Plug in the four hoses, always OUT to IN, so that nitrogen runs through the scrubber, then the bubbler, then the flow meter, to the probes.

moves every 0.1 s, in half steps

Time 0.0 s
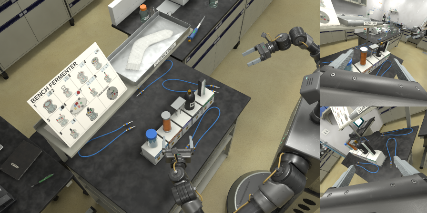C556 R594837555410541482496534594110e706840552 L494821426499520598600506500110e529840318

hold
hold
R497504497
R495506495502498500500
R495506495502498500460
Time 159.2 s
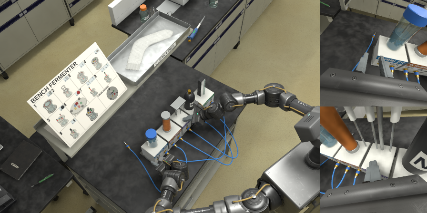C556 R504882486423561515520500598000e619834490 L461880424438556555566500575031e472818330

L398502507485520505500
L401514529487526501500
L407520548490528498500
L418532563493530496500
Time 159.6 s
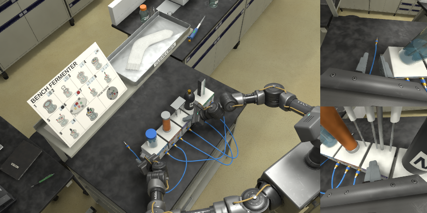C556 R504882486423561515520500598000e619834490 L441882430448560561579506561031e472815327

L427538576497532497500
L438544582499530496500e499518574
L444546584501528496500e503522587
L453546581503526495500
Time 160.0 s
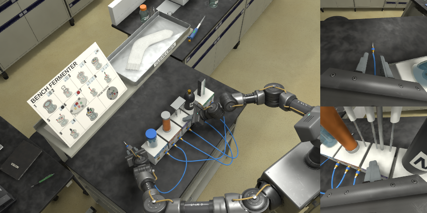C556 R504882486423561515520500598000e619833490 L429890445463561570590504543031e471818341

L461546573503524495500
L469540563503518497500
L476534550503514497500
L486526536501510496500
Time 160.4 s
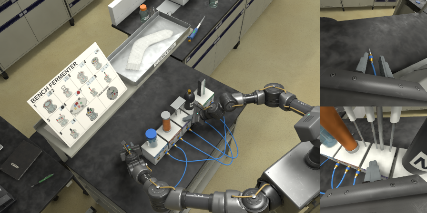C556 R504882486423561515520500598000e619833490 L423896456475560576595501531031e474825358

L490518524500506498500
hold
L496508507
hold
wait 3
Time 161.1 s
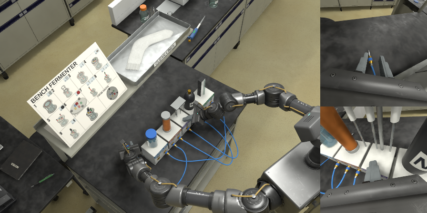C556 R504882486423561515520500598000e619834490 L423897458476560576595500530031e476827363

hold
L495508503
hold
L497508505
hold
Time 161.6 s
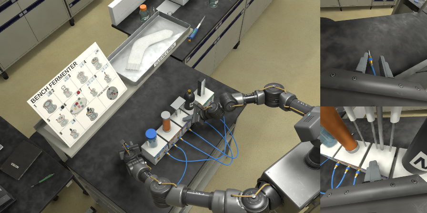C556 R504882486423561515520500598000e619833490 L422898458476560576595500530031e476827363

hold
L497508503
L494518507
L491530510
L490544516
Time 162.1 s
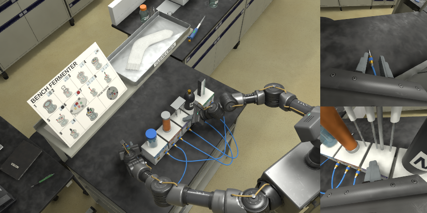C556 R504882486423561515520500598000e619834490 L422900459476560576595500530031e477829365

L489552520
L494550517
L495542511
L495532505
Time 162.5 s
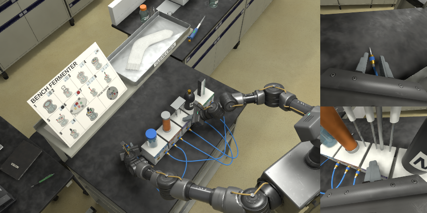C556 R504882486423561515520500598000e619833490 L421908461476560576596500530031e484837375

L495522505
L495514505
hold
hold
